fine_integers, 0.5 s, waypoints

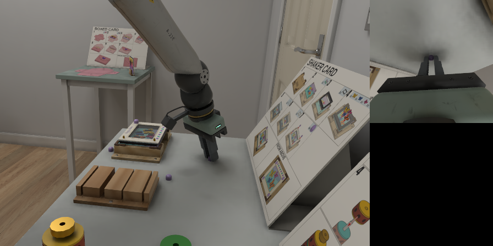R 505 -507 17, 23 -26 -94, 74 68 0, 13. Base. Camera -219 -504 342, 94 9 -32, 11 -99 5
50474,-50740,1688,11317,25764,-2075,1332,0,0,0

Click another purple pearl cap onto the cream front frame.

51032,-50047,3325,10800,25910,-2003,0,-16,0,0
